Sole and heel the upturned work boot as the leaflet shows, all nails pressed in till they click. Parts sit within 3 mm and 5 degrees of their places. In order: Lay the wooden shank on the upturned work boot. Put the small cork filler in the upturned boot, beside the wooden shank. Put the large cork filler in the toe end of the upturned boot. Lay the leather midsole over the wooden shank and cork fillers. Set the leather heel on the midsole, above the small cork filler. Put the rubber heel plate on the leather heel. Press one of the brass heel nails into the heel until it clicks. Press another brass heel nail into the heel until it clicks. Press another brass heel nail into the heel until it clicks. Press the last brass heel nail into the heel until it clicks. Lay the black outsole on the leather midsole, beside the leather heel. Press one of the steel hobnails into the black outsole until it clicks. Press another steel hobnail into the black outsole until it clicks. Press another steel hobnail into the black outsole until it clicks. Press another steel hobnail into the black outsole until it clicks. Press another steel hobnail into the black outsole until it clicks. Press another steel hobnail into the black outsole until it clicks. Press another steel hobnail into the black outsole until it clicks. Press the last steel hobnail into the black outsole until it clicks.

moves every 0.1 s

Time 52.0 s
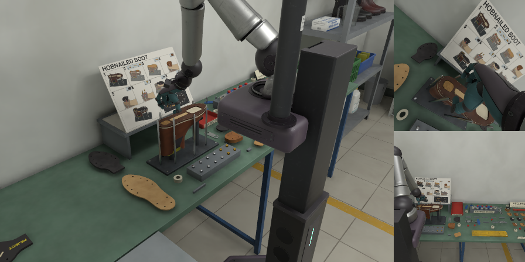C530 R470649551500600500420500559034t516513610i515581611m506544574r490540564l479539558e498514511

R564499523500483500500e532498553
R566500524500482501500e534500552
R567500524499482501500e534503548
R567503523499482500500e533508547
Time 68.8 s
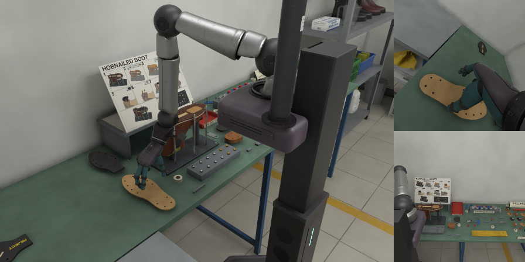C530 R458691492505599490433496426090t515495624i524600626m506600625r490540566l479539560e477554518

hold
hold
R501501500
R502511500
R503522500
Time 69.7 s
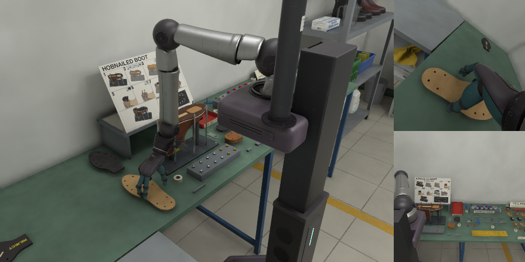C530 R458704492506599490433496426090t515495624i524600626m506600625r490540566l479539560e475566519

R502517500
R501509500
hold
R501501500
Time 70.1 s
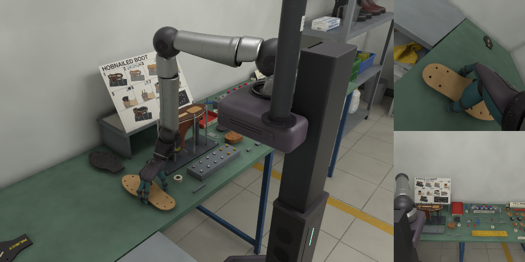C530 R458709492505599490433496426090t515495624i524600626m506600625r490540566l479539560e475571519

hold
Rt500505500i500496500m500495500
hold
Rt500505500m500495500
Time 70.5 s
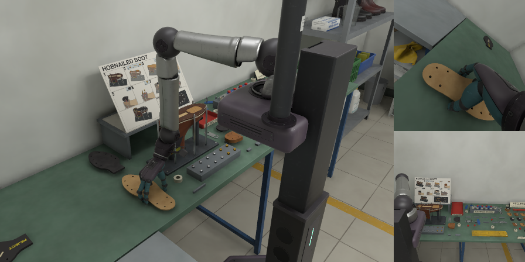C530 R458709492505599490433496426081t516499624i523596626m506595625r490540566l479539560e475571519

Rt499505500i500497499m500495500
Rt499505500m500495500
Rt500505500i500496500m500495500
Rt500499500i500494500m500501500
Rt500499500
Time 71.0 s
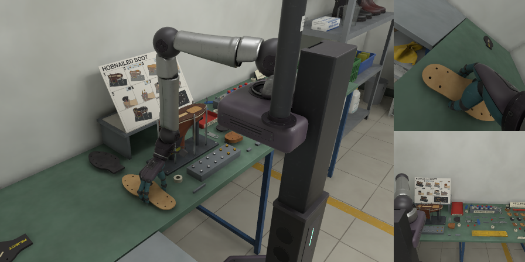C530 R458709492505599490433496426074t515502624i523591625m506592625r490540566l479539560e475571519

Rt500504500i500499500m500498500
Rt501514501i500498501m500494500r500500498l500500498
Rt501521500i500494501m500491500r500500497
Rt501521499i499490500m500490499r500500497l500500497
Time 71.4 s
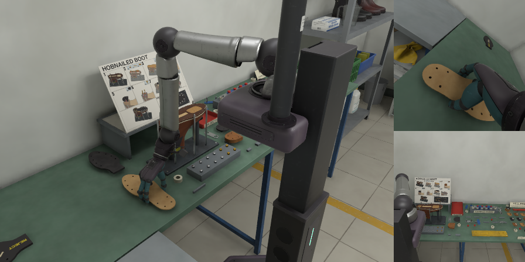C530 R458709492505599490433496426072t515505625i524592626m507592625r490540565l479539558e475571519

R501497500t501518499r500500497
R501485500r500500497l501500497
R501470501500501500500t500518499r500500497
R499452503500506500500r500500497l500501498
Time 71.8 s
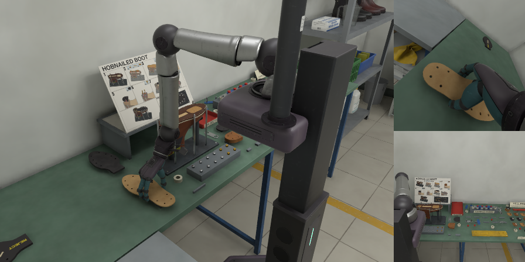C530 R458705492505599490433496426071t515505625i523591625m507591625r491540561l479539555e475568519

R496440505501511500500r500500497l500500498
R493434508501517500500
R491433509502521500500i500490501r499501498l500501498e518433493
R490433511502524500500e522434490
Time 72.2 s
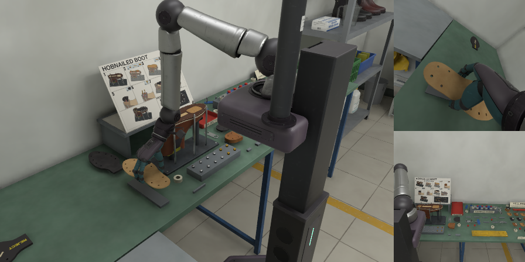C530 R456685494504599491422497438071t515505625i523591625m507591625r490540558l479540553e480547519

R490433511502525500500e525435485
R490433512502525500500r500501499l500501499e530435482
R490433511502525500500e533438478
R489433511502524500500e538440475
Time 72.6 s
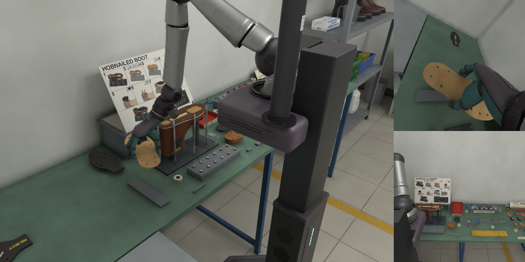C530 R452663498501600492407498463071t515505625i524591626m507591625r490541557l478542551e489525514

R490435512502524500500m499490499r500502499
R493443517501522500500
R498454522501520501500
R502471524501516501500
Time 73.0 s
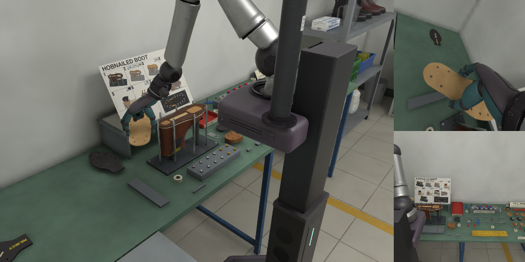C530 R449643503499600494401498488071t515505625i524591626m506591625r490543556l478542551e502509507

R506486524501512500500
R511497531501513500500
R518503540502516500500
R526507550502520500500
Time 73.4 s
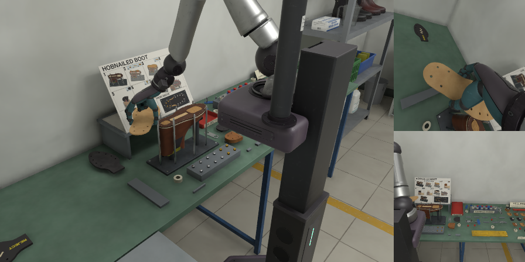C530 R451641513498600495400498504071t515505625i524591626m506591625r490543556l478542551e506506507

R531509555502523500500
R534510558502524500500
R535511558502525500500
R535511559503525500500e490512511
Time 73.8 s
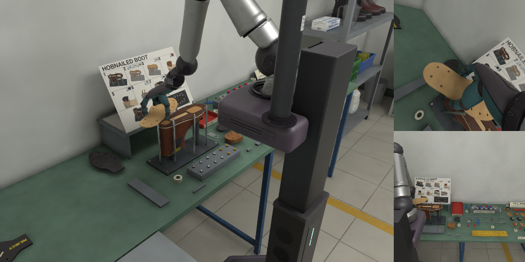C530 R461644532497600497405498531071t515505625i524591626m506591625r490543556l478542551e504508510

R535512558503525500500e489514512
R534511558503524500500e490515514
R533511555502523500500e492515517
R528509546502520500500
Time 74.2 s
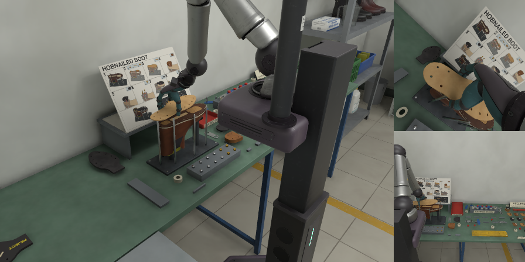C530 R471648552497600501417497556071t515505625i524591626m506591625r490543556l478542551e501513515

R522506535502515500500
R513503520501509500500
hold
hold
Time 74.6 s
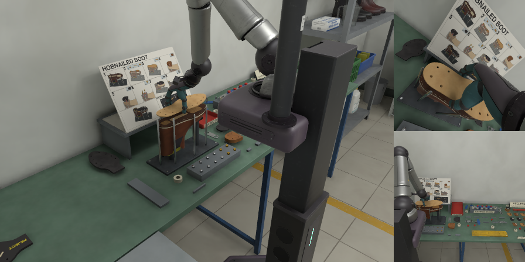C530 R476650561497600502426496567071t515505625i524591626m506591625r490543556l478542551e500515519

hold
hold
hold
R501504499501500501500
R501509498502500502500
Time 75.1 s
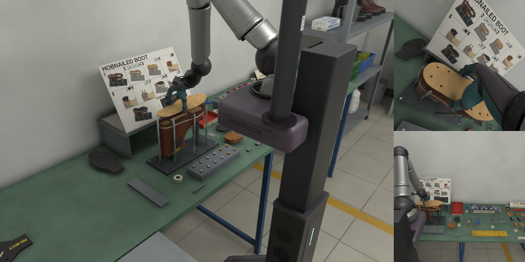C530 R476650561497600502426496567071t515505625i524591626m506591625r490543556l478542551e500516519

R502514498
R502515499
R502515500
R501514500
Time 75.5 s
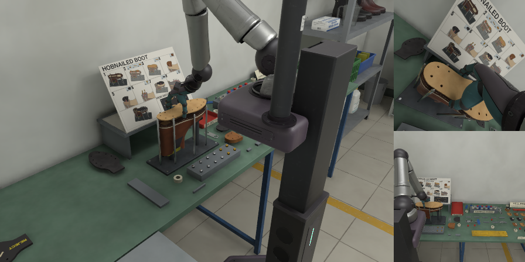C530 R476655560495600504426494567071t515505625i524591626m506591625r490543556l478542551e495521520

R501511500
R501508500
hold
hold
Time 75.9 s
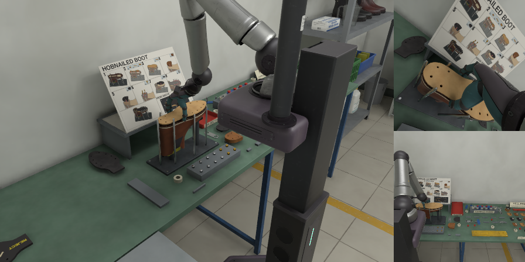C530 R476658560495600504426494567071t515505625i524591626m506591625r490543556l478542551e493524521

hold
hold
hold
Rt501509500i500495500m500495500
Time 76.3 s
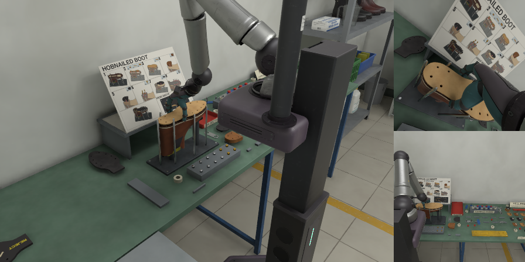C530 R476658560495600504426494567071t515505624i524591626m506591625r490543556l478542551e493524521

Rt500500501i500500501m500499500
Rt500498500i500502500m500502500
Rt500497500i500504500m500504500
Rt500494500i500506500m500506500r500499502l500499501
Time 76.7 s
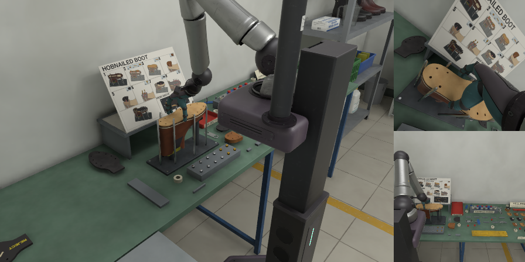C530 R476659560495600504426494567078t515501625i524595626m506595625r490543556l478542551e493524521

Rt500493500i500504500m500504500r500497503l500499503
Rt500496500i500501500m500501500r500498506l500499503
Rr500499504l501499506
R501496500t500501500
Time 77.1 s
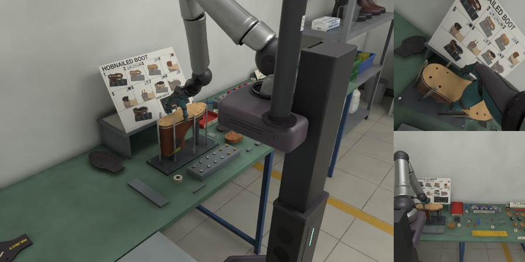C530 R476659560495600504426494567086t515496625i524597626m506597625r490540562l479540557e493524521

R501489500r500500502l501499504
R501483500r500500502l500500502
R502481500r500500502l500500501
R502485500r500500502l500500501
